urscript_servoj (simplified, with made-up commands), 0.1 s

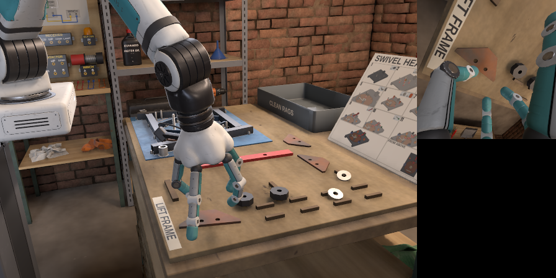R joints 54 35 101 18 42 -50, 430 -422 77, 20 8 -98, 93 -32 17, 54, tips 0 -36 147, 113 -37 129, 20 28 146, -20 29 147, -113 -37 129. Torso joints 694. Base. Camera 258 -982 394, 26 91 -33, 96 -29 -4
servoj([0.9469, 0.6124, 1.7609, 0.3206, 0.7364, -0.8645])
rq_move(167)
set_thumb([0.000, -0.036, 0.147])
set_index([0.113, -0.037, 0.129])
set_middle([0.020, 0.028, 0.146])
set_ring([-0.020, 0.029, 0.147])
set_little([-0.113, -0.037, 0.129])
set_torso([0.694])
set_base([0.000, 0.000, 0.0000])

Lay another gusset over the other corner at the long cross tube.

servoj([0.9326, 0.6176, 1.7462, 0.2542, 0.7525, -0.4871])
rq_move(133)
set_thumb([0.000, -0.047, 0.147])
set_index([0.113, -0.036, 0.128])
set_middle([0.027, 0.038, 0.146])
set_ring([-0.028, 0.039, 0.147])
